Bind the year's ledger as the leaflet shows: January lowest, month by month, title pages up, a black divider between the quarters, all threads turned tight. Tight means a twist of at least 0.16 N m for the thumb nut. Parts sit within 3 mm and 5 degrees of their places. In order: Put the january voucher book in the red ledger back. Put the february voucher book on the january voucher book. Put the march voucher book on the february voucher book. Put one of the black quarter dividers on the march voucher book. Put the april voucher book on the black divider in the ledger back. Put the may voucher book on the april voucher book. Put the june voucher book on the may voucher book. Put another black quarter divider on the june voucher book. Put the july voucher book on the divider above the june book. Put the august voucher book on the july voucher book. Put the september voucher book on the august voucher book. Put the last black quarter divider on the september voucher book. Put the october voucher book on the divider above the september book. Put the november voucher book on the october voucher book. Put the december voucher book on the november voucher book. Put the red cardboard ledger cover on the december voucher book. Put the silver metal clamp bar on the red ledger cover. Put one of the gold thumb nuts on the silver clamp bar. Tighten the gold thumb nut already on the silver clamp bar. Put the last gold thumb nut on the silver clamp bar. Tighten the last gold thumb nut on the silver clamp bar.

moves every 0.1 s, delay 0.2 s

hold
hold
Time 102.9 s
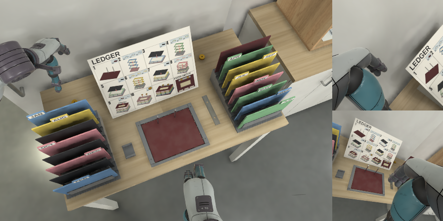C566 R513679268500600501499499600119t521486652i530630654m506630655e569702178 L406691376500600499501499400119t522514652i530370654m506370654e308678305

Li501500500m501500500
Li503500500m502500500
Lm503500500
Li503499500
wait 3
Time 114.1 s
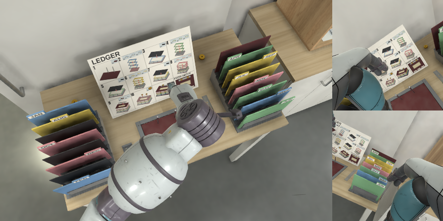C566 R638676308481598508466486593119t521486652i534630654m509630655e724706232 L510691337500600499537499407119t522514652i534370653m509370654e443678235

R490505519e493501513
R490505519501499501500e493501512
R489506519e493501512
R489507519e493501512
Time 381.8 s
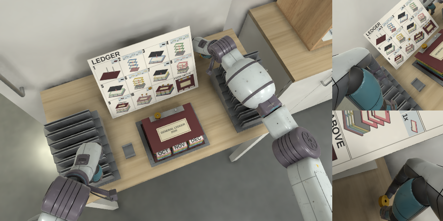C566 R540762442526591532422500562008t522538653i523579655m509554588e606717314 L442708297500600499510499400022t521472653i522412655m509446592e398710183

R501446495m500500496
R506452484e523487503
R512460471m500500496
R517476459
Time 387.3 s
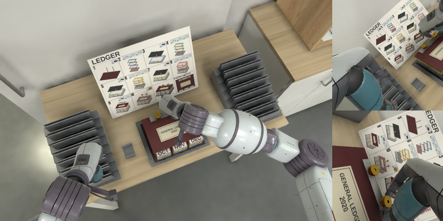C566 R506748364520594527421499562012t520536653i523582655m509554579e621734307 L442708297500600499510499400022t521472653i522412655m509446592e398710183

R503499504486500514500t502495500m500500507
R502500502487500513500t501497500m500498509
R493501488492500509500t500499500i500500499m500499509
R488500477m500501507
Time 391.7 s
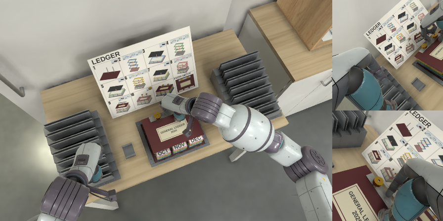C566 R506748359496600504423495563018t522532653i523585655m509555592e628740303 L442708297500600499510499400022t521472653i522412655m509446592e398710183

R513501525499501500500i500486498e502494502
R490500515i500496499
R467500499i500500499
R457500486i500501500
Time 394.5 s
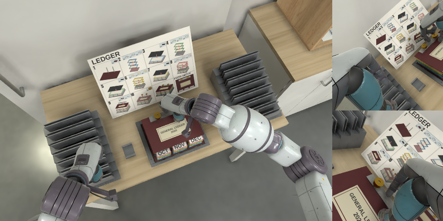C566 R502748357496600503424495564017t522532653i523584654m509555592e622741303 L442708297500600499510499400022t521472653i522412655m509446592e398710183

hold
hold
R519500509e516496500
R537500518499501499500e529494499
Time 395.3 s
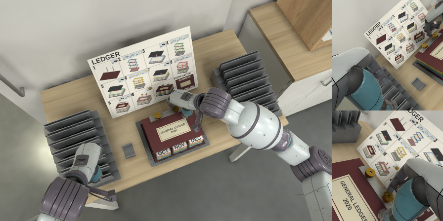C566 R514748365497600503424496565020t522532653i522590655m509555592e632738303 L442709297500600499510499401022t521472653i522412655m509446592e398710183

R467500500i500499500
R456500487i500501500
R460500476
R471499471
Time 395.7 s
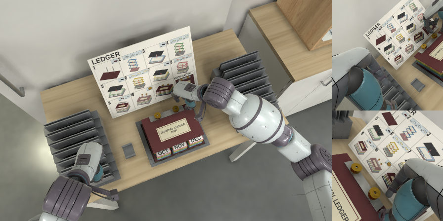C566 R508748369497600502424496565017t522532653i523583655m509555592e623738305 L443708297500600499510499400022t521472653i522412655m509446592e398710183

R489500475501501501500t507510499
R510500486t503505499
R531501500t501501500
R543501513t499499500e536497496
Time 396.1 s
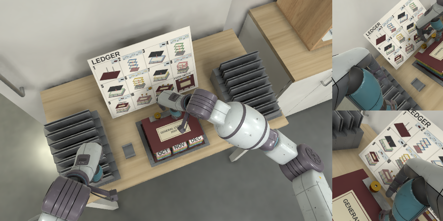C566 R500747359497600503425496565017t522532653i523584655m509555592e621740304 L442708297500600499510499401022t521472653i522412655m509446592e398710183

R541500524
R533501530
R512501524i500487498
R490500515i500497499
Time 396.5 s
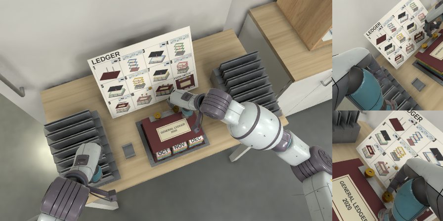C566 R514747365497600503424495565020t522532653i522590655m509555592e632739303 L442708297500600499510499401022t521472653i522412655m509446592e398710183

R467500500
R457500487i500501500
R459500476
R470499472i500501501
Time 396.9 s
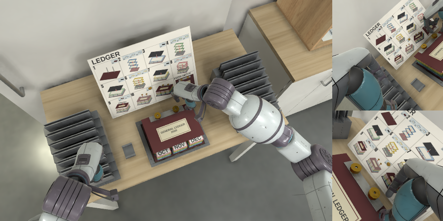C566 R508748369497600502424496565017t521531653i523583654m509555592e623738305 L443708297500600499510499400022t521472653i522412655m509446592e398710183

R489500475t507510500
R510500485t503506500e515503498
R531501500t501502500e530500497
R543500513t499500500
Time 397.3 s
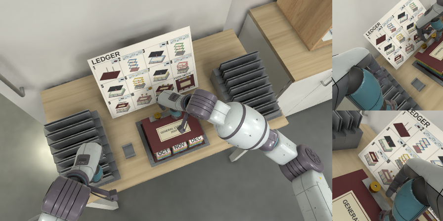C566 R500748359497600503425496566018t522532653i523585655m509555592e621740304 L442708297500600499510499401022t521472653i522412655m509446592e398710183

R542500524t499499500
R533501529
R512501524i500487498
R489500515500501500500i500496499
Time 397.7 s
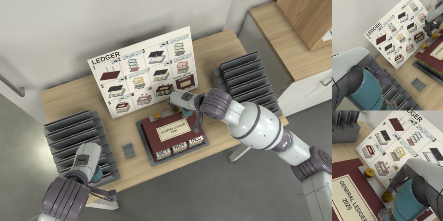C566 R512747363496600503424495565022t522532653i522595656m509555592e630739303 L442708297500600499510499401022t521472653i522412655m509446592e398710183

R467500500i500499500
R457500487i500501500
R459499477
R470500472
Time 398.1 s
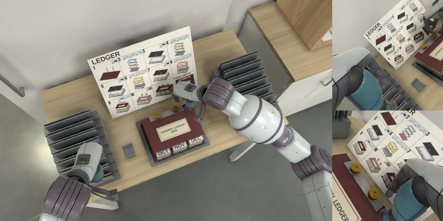C566 R508748369496600502425496566017t521532653i523583655m509555592e623738305 L443708297500600499510499400022t521472653i522412655m509446592e398710183

R488501475t507510499e498504498
R510501485
R532500500t501501500
R543501512
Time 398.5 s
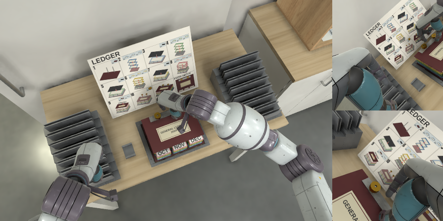C566 R499748359497600503425496566017t522532653i523584655m509555592e621740304 L442708297500600499510499401022t521472653i522412655m509446592e398710183

R541499523t499499500
R534501530499501499500
R514501525i500485498
R490500515i500496499
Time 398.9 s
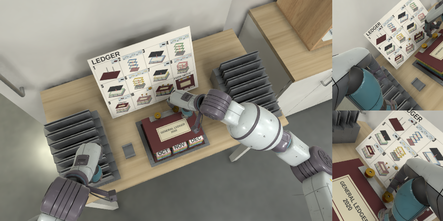C566 R514748365497600503425495566020t522532653i522590655m509555592e632739303 L442708297500600499510499401022t521472653i522412655m509446592e398710183

R467500500i500499500
R456500488i500501500
R459499477e473501503
R470499472i500501500
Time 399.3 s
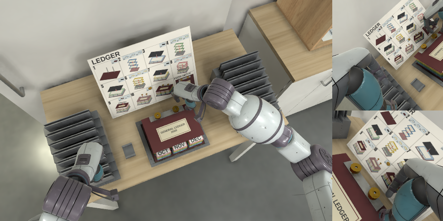C566 R508748369497600502425496566017t521532653i523583654m509555592e623738305 L443708297500600499510499400022t521472653i522412655m509446592e398710183

R488500473t512507500
R508499483t509510500
R530500499500501500500t502502500
R543501513t499500500
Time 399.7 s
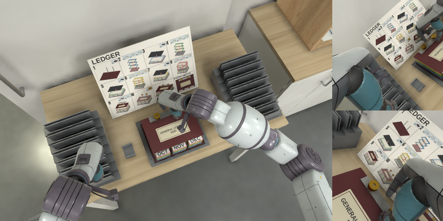C566 R499748360497600502425496566019t520530653i523584654m509555592e619739305 L443708297500600499510499400022t521472653i522412655m509446592e398710183

R542501524
R534501530
R515501526i499487499
R490500515i500496500
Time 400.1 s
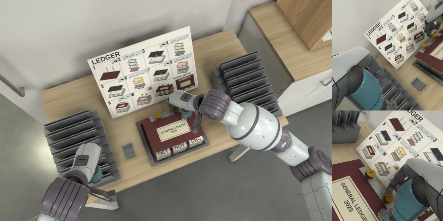C566 R511747362497600503425496566023t522532653i523595656m509555592e629740303 L442708297500600499510499401022t521472653i522412655m509446592e398710183

R468500500i500499500e474496506
R456499488i500501500e469498505
R459499478501501500500e472502502
R470500472e481505499
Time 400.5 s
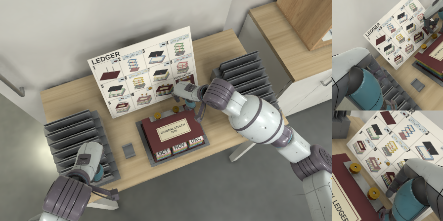C566 R511748369497600502426496567017t522532653i523583655m509555592e627738304 L443708298499600499510499400022t521472653i522412655m509446592e398710184

R488499474t510508500
R508500484t506508499
R530501499t501502500
R543501512t499500500
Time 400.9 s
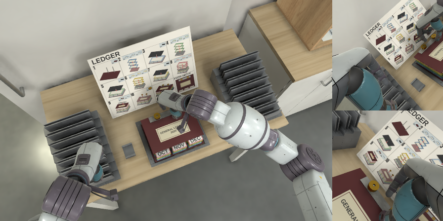C566 R500747359497600503426496567018t522531653i523584655m509555592e621740304 L442708297500600499510499401022t521472653i522412655m509446592e398710183

R542499523
R534501529t499499500i499494499
R515501526i500486498
R491500516i500496499
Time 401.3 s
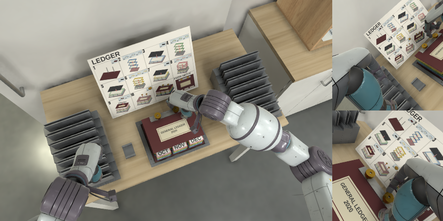C566 R513747364497600503426495567020t522532653i523591656m509555592e632739303 L442708297500600499510499401022t521472653i522412655m509446592e398710183

R468500501i500499500
R456500488i500501500e467498506
R458499477e472501504
R470499472i500501500e481503501
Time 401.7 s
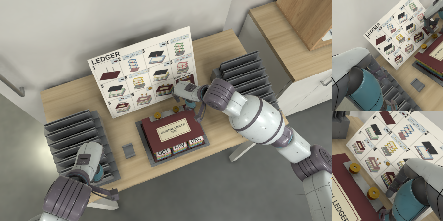C566 R509748369497600502426496567017t521532653i523583654m509555592e623738305 L443708297500600499510499400022t521472653i522412655m509446592e398710183

R487499474t510508500
R505499483t506508500
R511501492500501500500t502502500
R507501497t499500500
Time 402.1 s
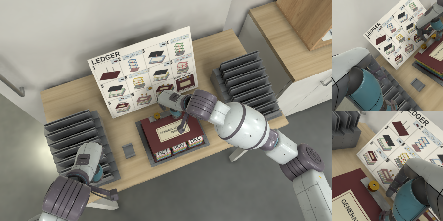C566 R499747360497600503426496567019t521530653i523584654m509555592e619739305 L443708297500600499510499400022t521472653i522412655m509446592e398710183

hold
hold
hold
hold
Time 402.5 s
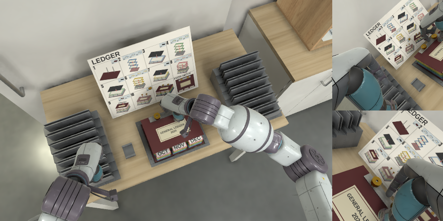C566 R502748358497600503427496568017t521532653i523584654m509555592e622740304 L443708297500600499510499400022t521472653i522412655m509446592e398710183

R520499508500499500500
R538499516
R543500524
R535501529i499494499
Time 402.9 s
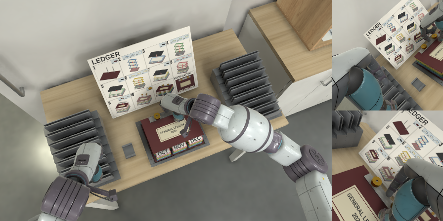C566 R506747359497600503426496567018t521532653i523586655m509555592e627740303 L442709297500600499510499400022t521472653i522412655m509446592e398710183

R515501525i499487499
R490500516i500496500
R467500501i500499500
R456500488i500501500
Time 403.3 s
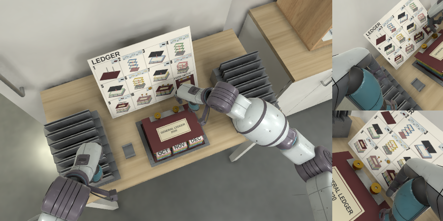C566 R516747369496600503426496567017t521532653i523584655m509555592e630738304 L443708298500600499510499400022t521472653i522412655m509446592e398710184

R459500477e473501502
R470499472e483502500
R488499474t511508500
R506500484t508509499
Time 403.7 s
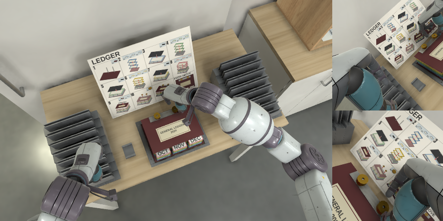C566 R502748364498600502426497567026t513523653i523584655m509555592e619738305 L443708298500600499510499400022t521472653i522412655m509446592e398710183

R521501505t502502500
R525500521t499500500
R517500520
R506500509
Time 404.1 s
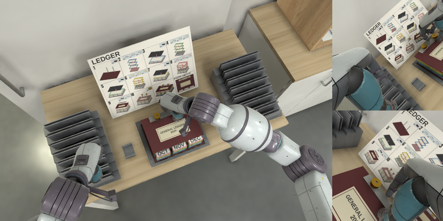C566 R504747361497600503426496567016t523533653i523584655m509555592e624739304 L442708297500600499510499401022t521472653i522412655m509446592e398710183

hold
hold
hold
hold
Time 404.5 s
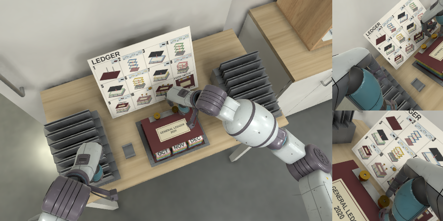C566 R507747365497600503426496567017t522532653i523584655m509555592e625739304 L442708297500600499510499400022t521472653i522412655m509446592e398710183

R500501500500501500500t499503500i500497500
R500502499t499505500i500495500
Rt500505500
Rt500505500i501495500
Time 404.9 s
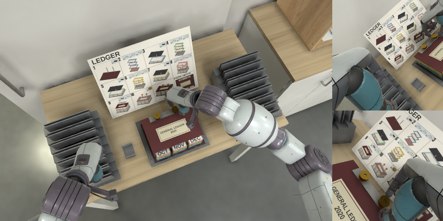C566 R507748365497600503427496568015t521534653i523583655m509555592e625739304 L443708297500600499510499400022t521472653i522412655m509446592e398710183

Rt500504500i500500499
Rt501505499i501494499
Rt502515495i503483495m500499497
Rt503525491i505473491m500499496
Rt503527490i505471489
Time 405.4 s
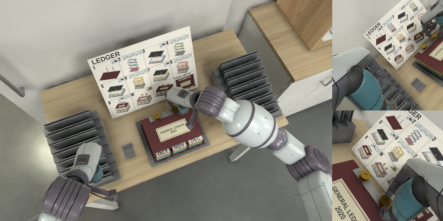C566 R507748364497600503427496568008t521539653i523580655m509555592e625739304 L443708297500600499510499400022t521472653i522412655m509446592e398710183

Ri504471489m500500496
R499499498500501500500i504471489m500500496
R498499498501507500500t504523492i505474491m500500496
R497498497501513501500t505525491i505473490m500500496
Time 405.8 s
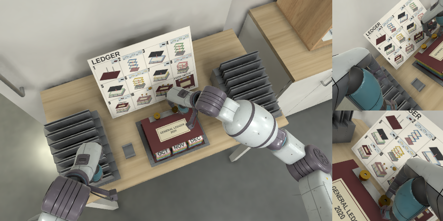C566 R507748365497600503427496568006t520540652i523579655m509554586e625739304 L443708297500600499510499400022t521472653i522412655m509446592e398710183

R497498497500516501500t505526490i504472489m500500496
R498498498500517500500m500500496
R498498498500518499500t508527490
R499498498501518500500m500501498
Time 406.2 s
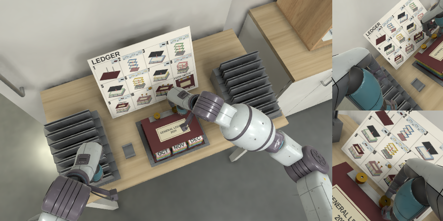C566 R507748364497600504442495582006t517539652i523578654m509554581e622741303 L443708297500600499510499400022t521472653i522412655m509446592e398710183

R499498499501518500500e488499502
R500498499500518500500t513527491i505473490m500502498
R500498499500518499500
R500497499500517499500
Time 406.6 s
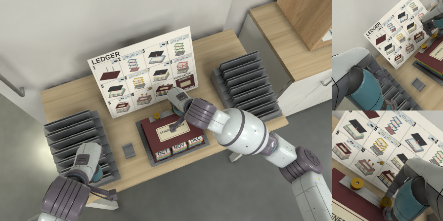C566 R506748364498600504461495592007t514540652i523578654m509555580e619742303 L442708297500600499510499401022t521472653i522412655m509446592e398710183

R500497499501514499500t515527491
R500498498501510500500
R500498498500507500500t517528491
R498498498500506500500
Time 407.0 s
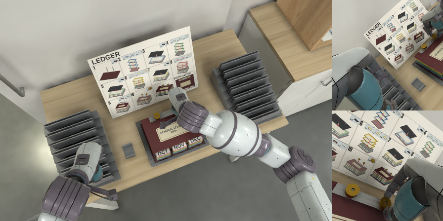C566 R507748364499600505481495598007t514540652i526577654m509556578e613742303 L442708298500600499510499400022t521472653i522412655m509446592e398710183

R496498498500506500500
R495498498500507500500
R495498498500510500500
R494498498500514500500
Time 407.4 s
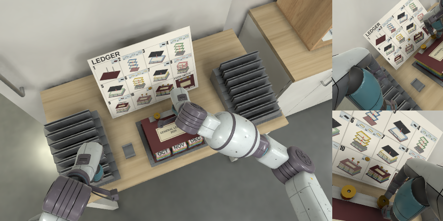C566 R508748364499600505490495599005t518541652i525576654m509556578e611742303 L443708298500600499510499400022t521472653i522412655m509446592e398710183

R494497498500517500500t515526490i503476491
R494497498500517500500e479495501
R494497498501513500500
R495497499501509499500t509524491i504475490
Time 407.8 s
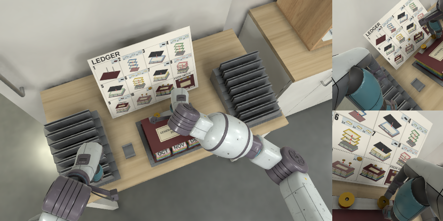C566 R508748364500600504513496599003t515542652i525575654m509556578e604742303 L443708297500600499510499400022t521472653i522412655m509446592e398710183

R495497499500507500500
R494497499500506500500
R495497498500506500500
R495497498500505500500
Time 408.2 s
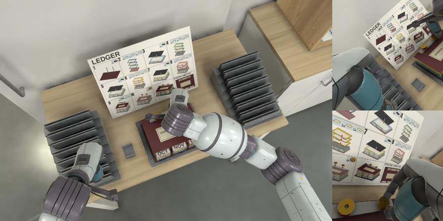C566 R508748364501600505524495597002t512543651i527574654m509556578e601742303 L443708297500600499510499400022t521472653i522412655m509446592e398710183

R495497499500503500500t513523492
hold
Rt515523492
hold
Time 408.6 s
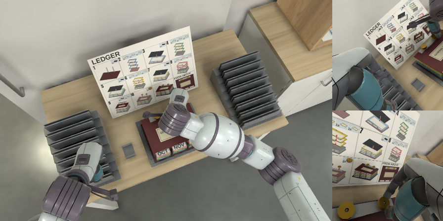C566 R508748364502600505528495596002t512543651i527574654m509556578e599742302 L443708297500600499510499400022t521472653i522412655m509446592e398710183

Rt512518495i501481493
R493495499t504506499i500494498
R491494499t500499500i500501500
hold
R494495499500499500500t502500500
R497498499500493500500t503500500i500499499
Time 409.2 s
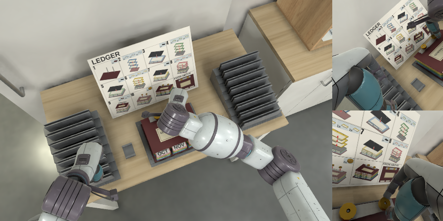C566 R506748364502600505528495596005t508541651i527577655m509556578e598741303 L443708297500600499510499400022t521472653i522412655m509446592e398710183

R499500500499485500500t503498500i500501499
R501501500499481501500t507492501i499505500m500499504
R501501500499481501500t511490502i498507500m500499507
R500501500500481501500t513490502i496507500m500500507e523500502
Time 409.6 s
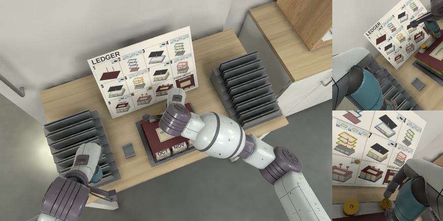C566 R505747364501600505511495599010t511538651i527580654m509556579e602741303 L442708297500600499510499401022t521472653i522412655m509446592e398710183

R500500501500480501500t507496501i497503500m499500507
R501500501499480501500t502500500i498499500m499500507
R501500500499481501500m500499506
R500500500499481501500t499502500m500500503
